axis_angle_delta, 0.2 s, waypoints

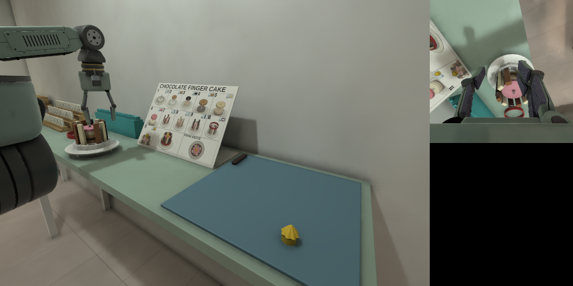R 632 291 157, 3 5 -100, -80 61 1, 64. Base. Camera 129 -324 295, 89 33 -32, 35 -94 2

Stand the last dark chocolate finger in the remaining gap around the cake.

position: 1.1 -11.5 0.0; rotation: 0.26 -0.27 0.93 5.8; gripper: 10.7
base: 0.0 0.0 0.0
